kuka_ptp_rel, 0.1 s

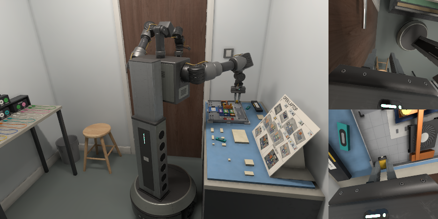R joints 98 33 -122 72 -65 15 -75, 611 -359 847, 0 0 -100, -44 90 0, 17. L joints 133 15 -121 92 -71 41 94, 537 160 1123, 0 1 -100, -93 -37 -1, 38. Torso joints 699. Base. Camera -1061 -849 1509, 73 55 -40, 59 -81 -4

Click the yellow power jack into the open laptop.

R: PTP_REL {A1 0.47, A2 0.02, A3 0.07, A4 0.03, A5 -0.43, A6 0.29, A7 -0.10}
R: GRIP(10.9)
L: PTP_REL {A1 -0.01, A2 -0.04, A3 -0.02, A4 -0.06, A5 -0.01, A6 0.03, A7 -0.04}
